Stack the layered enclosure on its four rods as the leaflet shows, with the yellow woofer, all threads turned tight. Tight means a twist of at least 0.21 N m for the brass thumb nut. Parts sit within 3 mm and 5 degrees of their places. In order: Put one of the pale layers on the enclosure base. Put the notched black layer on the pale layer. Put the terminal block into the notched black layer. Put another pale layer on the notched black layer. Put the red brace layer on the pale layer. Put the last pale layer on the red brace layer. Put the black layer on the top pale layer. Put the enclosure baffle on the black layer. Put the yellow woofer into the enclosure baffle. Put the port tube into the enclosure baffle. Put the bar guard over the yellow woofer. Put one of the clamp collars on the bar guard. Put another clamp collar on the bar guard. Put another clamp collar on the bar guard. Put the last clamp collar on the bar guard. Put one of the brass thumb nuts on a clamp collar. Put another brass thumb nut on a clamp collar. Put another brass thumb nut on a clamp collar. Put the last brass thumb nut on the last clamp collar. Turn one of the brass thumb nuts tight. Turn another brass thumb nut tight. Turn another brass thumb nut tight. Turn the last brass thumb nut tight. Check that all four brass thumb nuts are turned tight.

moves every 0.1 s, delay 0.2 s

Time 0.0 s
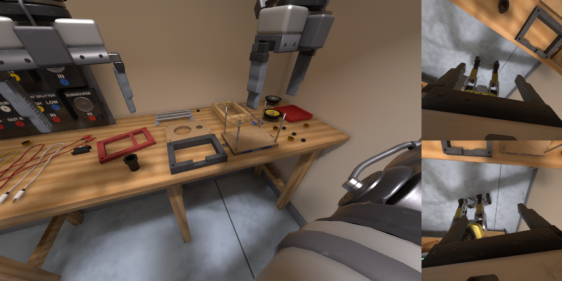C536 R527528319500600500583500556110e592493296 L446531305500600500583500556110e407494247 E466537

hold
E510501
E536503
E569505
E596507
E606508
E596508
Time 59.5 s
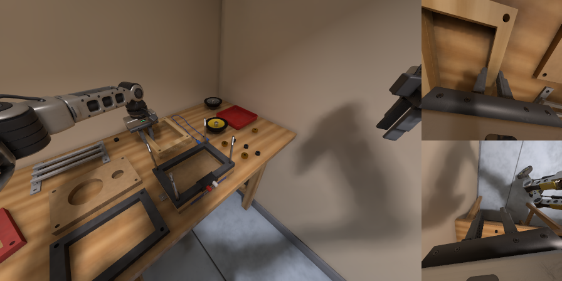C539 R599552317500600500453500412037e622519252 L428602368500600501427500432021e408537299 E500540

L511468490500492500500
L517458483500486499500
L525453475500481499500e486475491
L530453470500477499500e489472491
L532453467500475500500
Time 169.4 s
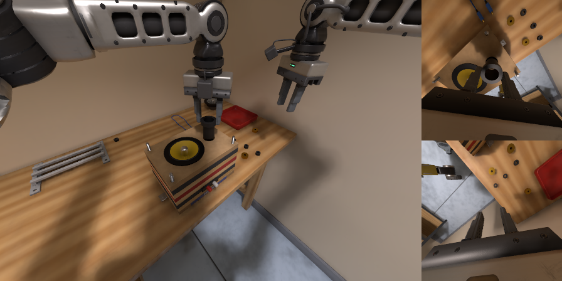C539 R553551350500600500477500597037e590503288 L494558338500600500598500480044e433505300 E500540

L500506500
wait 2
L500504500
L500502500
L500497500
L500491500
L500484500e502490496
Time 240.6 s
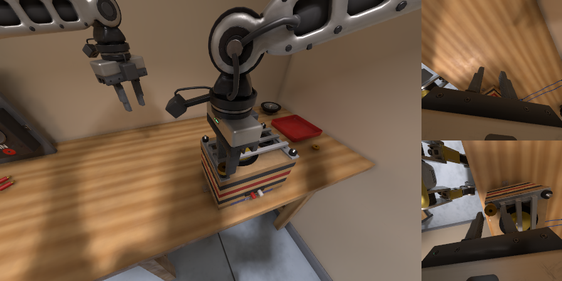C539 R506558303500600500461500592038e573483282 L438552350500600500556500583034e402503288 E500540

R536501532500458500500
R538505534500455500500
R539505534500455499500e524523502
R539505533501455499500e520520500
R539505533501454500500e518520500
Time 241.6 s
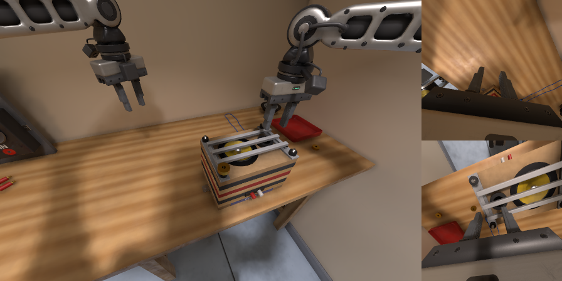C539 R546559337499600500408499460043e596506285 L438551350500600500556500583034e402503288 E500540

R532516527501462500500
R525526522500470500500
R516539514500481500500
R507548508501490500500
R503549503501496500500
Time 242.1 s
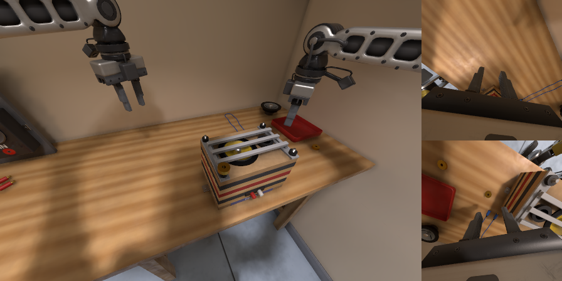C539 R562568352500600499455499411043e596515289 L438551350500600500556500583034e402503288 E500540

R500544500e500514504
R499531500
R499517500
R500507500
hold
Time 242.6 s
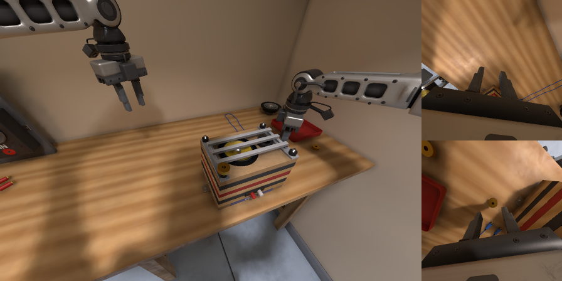C539 R564590353500600500460500408043e597522290 L438551350500600500556500583034e402503288 E500540

hold
R499504499
R499509498
R499517498500501500500
R499522498
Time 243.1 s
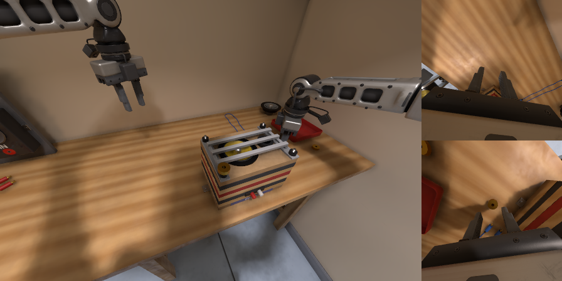C539 R563593353500600500460500409043e597524291 L438552350500600500556500583034e402503288 E500540

R499524499
R500522500
R500517500
R500511499
R500505500
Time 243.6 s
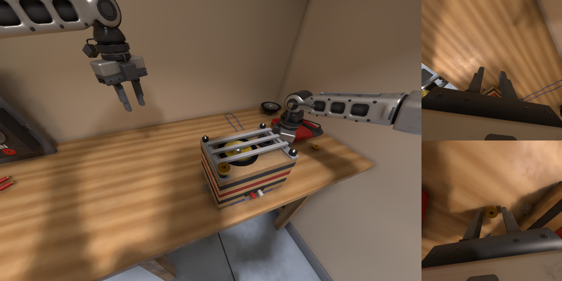C539 R563604352500600500459500409043e597528291 L438552350500600500556500583034e402503288 E500540

hold
hold
R500500500500500500460
R500500500500500500460
R500500500500500500472
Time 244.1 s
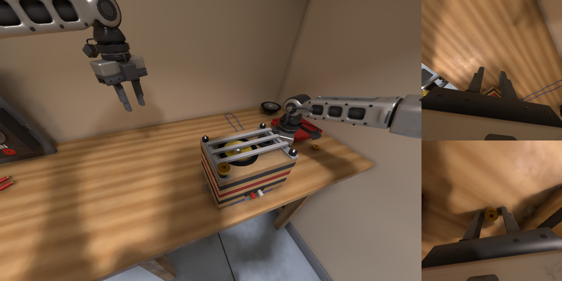C539 R563606353500600500459500409028e596530292 L438552350500600500556500583034e402503288 E500540

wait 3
R500492500
R500482500
R500467500
R499454500
R497447499500497500500
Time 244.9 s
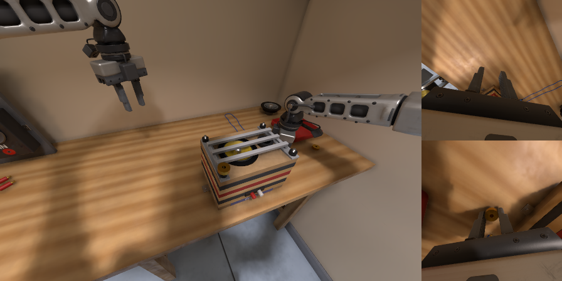C539 R563601352500600500459500409028e597526291 L438552350500600500556500583034e402503288 E500540

R493446498499493499500
R485446496499484499500e493475498
R477447494500475500500e490475500
R470450491500466500500e487478502
R465454490500460500500
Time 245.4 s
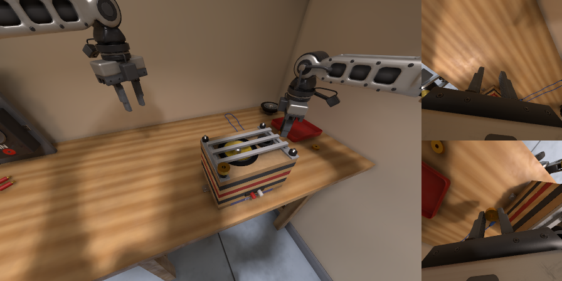C539 R558572351500600500476500403028e595514289 L438552350500600500556500583034e402503288 E500540

R462461489500458500500
R461469489499457500500
R461480489499457500500
R461490489500457500500
R461497489500456500500
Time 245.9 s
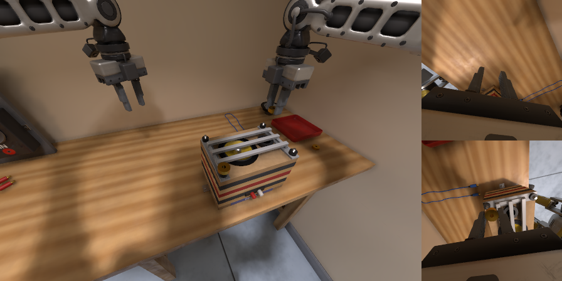C539 R539550345500600500550500413028e585506293 L438551350500600500556500583034e402503288 E500540

R461499489500456500500e479498509
R461500489500456500500e477498509
R461501489500456500500e476500509
R461501489500456501500
R461500490500457501500
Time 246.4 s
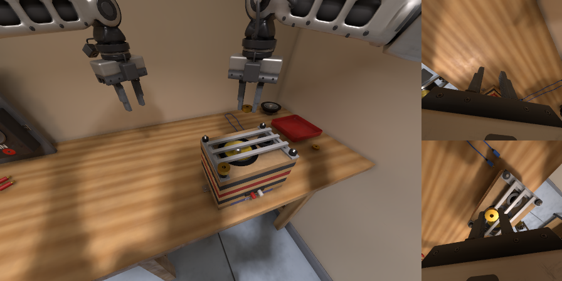C539 R517549339501600500598499479028e573506298 L438551350500600500556500583034e402503288 E500540

R462500490500458500500
R464502490500460500500
R471504492500468500500
R480506494500477500500
R489509497500486500500
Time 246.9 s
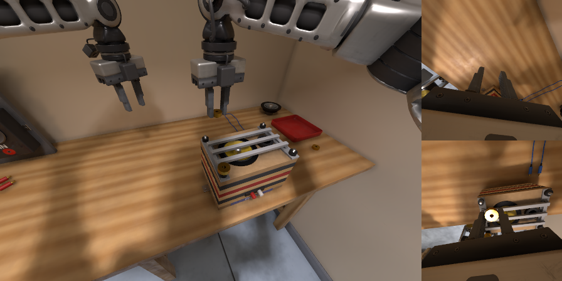C539 R498549334500600500587500549028e561508302 L438552350500600500556500583034e402503288 E500540

R495511499500494501500
R499509500
R501506500500500500500
hold
hold
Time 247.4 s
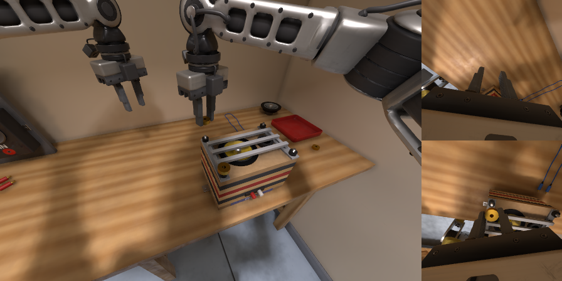C539 R492554332500600500573500568028e557511303 L438552350500600500556500583034e402503288 E500540

hold
R500504500
R500509500
R500516500
R500519500e501506502
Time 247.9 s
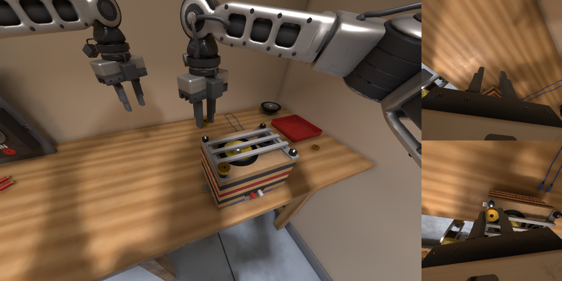C539 R492556332500600500573500568028e557512303 L438551350500600500556500583034e402503288 E500540

R500518500e502505501
R500513500
R500509500
R500506500
hold
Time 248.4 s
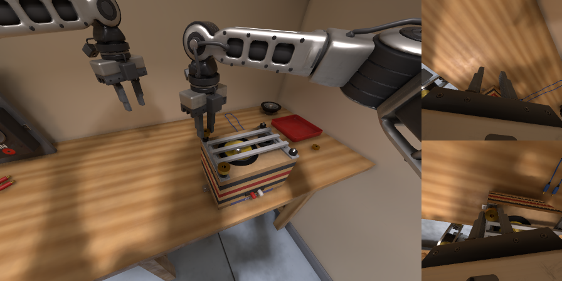C539 R492564332500600500573500568028e558515304 L438551350500600500556500583034e402503288 E500540

hold
hold
R500502500500522500500
R500502500500544500500
R500502500500552500500
R500502500500553500500
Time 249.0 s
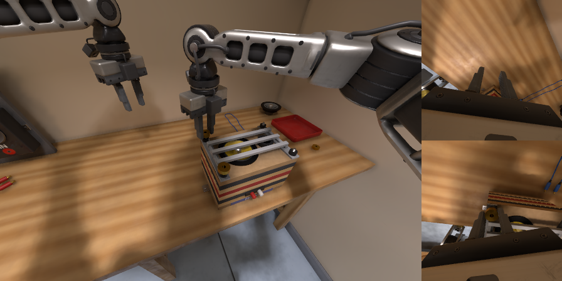C539 R492565333500600500586500550028e558514304 L438551350500600500556500583034e402503288 E500540

R500502500499553500500e499492498
R500502500499554500500
R500502500500554500500
R500502500500553500500
R500502500500553500500
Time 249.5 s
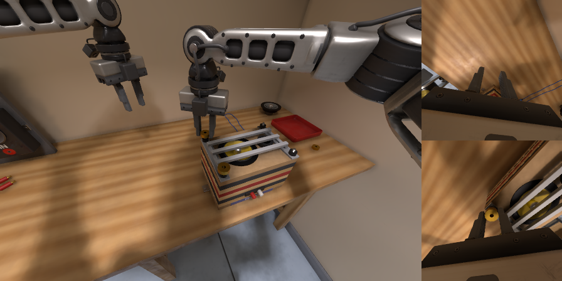C539 R492565333500600500589500455028e558510303 L438551350500600500556500583034e402503288 E500540

R500502500500554500500
R500502500499554500500e497490497
R500502500499553500500
R500502500500553499500
R500502500500553499500
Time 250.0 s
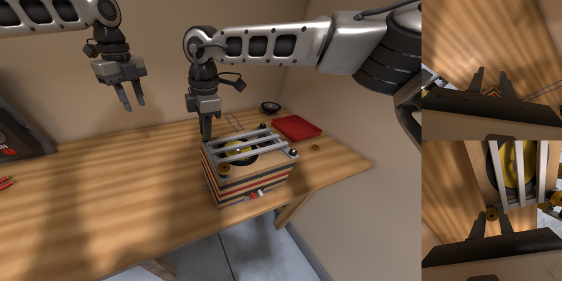C539 R492565333500600500511500401028e557506301 L438552350500600500556500583034e402503288 E500540

R500502500500553500500
R500502500500553500500
R500502500500553500500e496489495
R500502500500553500500
R500501500499554500500
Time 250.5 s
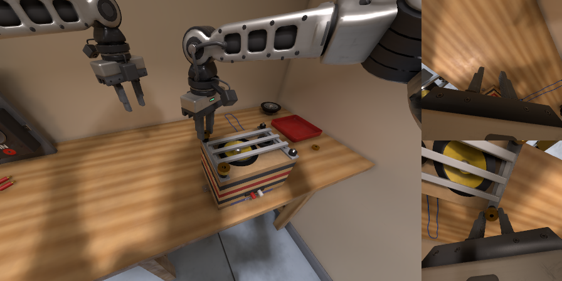C539 R492565333500600500423500436028e555501299 L438552350500600500556500583034e402503288 E500540

R500501500499554500500
R500501500500553500500
R500501500500552500500e493488493
R500501500500553500500
R500501500500553500500
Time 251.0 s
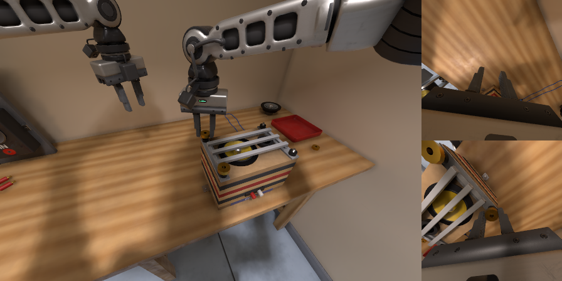C539 R492565333500600500405500531028e553496296 L438552350500600500556500583034e402503288 E500540

R500501500500552500500
R500501500500552500500
R500501500500553500500
R500501500500549500500
R500501500500531500500
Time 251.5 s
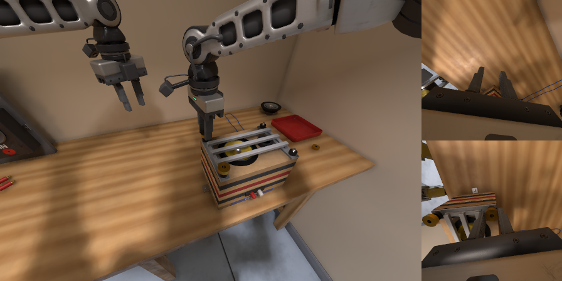C539 R492565333500600500474500597028e548490292 L438551350500600500556500583034e402503288 E500540

hold
hold
hold
R500501500500500500511
hold
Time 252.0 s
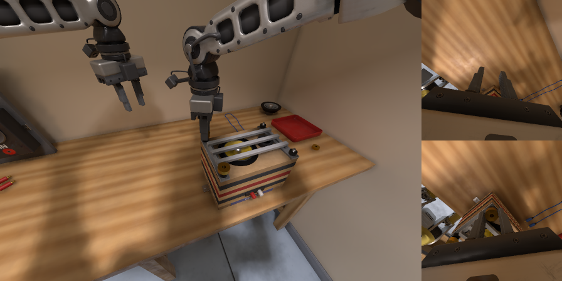C539 R492565332500600500511500599028e547488291 L438551350500600500556500583034e402503288 E500540

hold
hold
hold
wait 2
R500492500500499500500
R502484500500497500500
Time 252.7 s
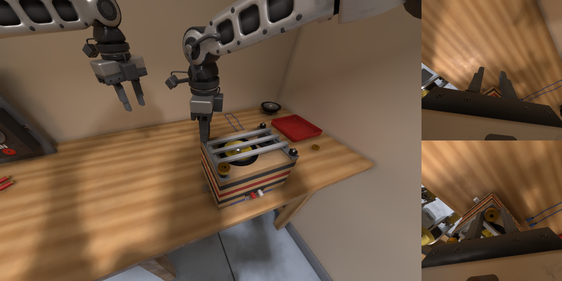C539 R492565332500600500511500599039e547488291 L438551350500600500556500583034e402503288 E500540

R508477501501491499500
R515474501501483499500
R523480502501473499500e521493494
R531490502502464498500
R536496503503458496500
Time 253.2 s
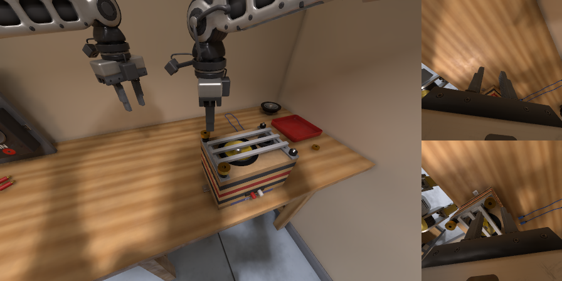C539 R498554333501600502485498599039e553485288 L438551350500600500556500583034e402503288 E500540

R538498503503455496500
R538500503502454495500
R538500503502454495500
R538500503501454494500
R539500502501455493500
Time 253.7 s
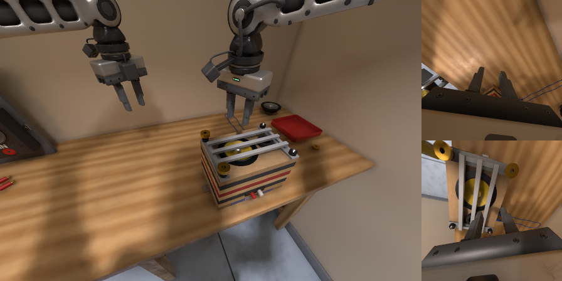C539 R519553335504600509417498555039e573487286 L438551350500600500556500583034e402503288 E500540

R538500503501455493500e531508490
R538500503501455492500e529508488
R538499503501455491500e529511488
R538499503500455491500e529512487
R539499503499455490500e527512486
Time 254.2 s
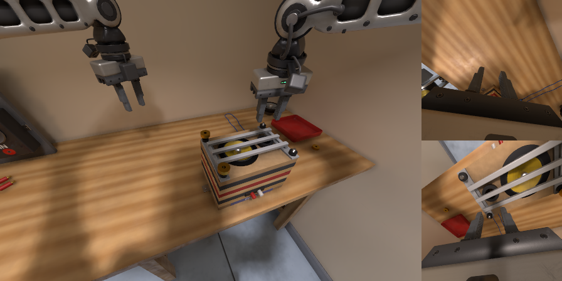C539 R540553336508598516404512474039e591493281 L438551350500600500556500583034e402503288 E500540

R538500503499455490500e525513485
R538499502499455489500e524513484
R538499502499455488504e523513484
R538499503499455488500e521513484
R538500503498455487500e519514483
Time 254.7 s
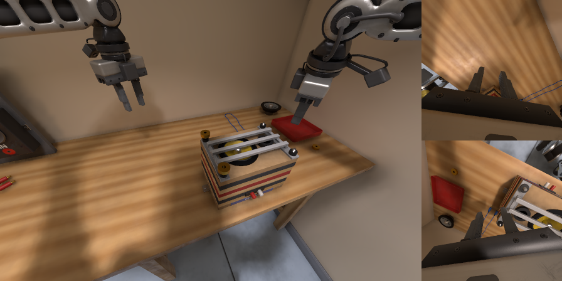C539 R561553338511597522460525412040e604500273 L438551350500600500556500583034e402503288 E500540

R538500503498456486500e517513483
R538499503498456486500e516513484
R538499503497456485500e515513484
R538500503497457485500e513513484
R537500503497458485500e511512485
